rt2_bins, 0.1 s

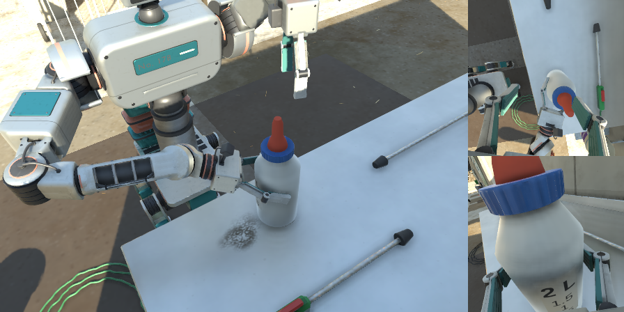R 662 78 949, 47 82 -34, 87 -50 -1, 108. L 610 141 1195, 1 0 -100, 92 -39 1, 104. Camera 1130 -277 1598, -65 32 -69, 50 86 -8

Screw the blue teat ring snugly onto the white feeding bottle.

0 143 118 128 128 128 117 73 125 134 129 128 128 128 71
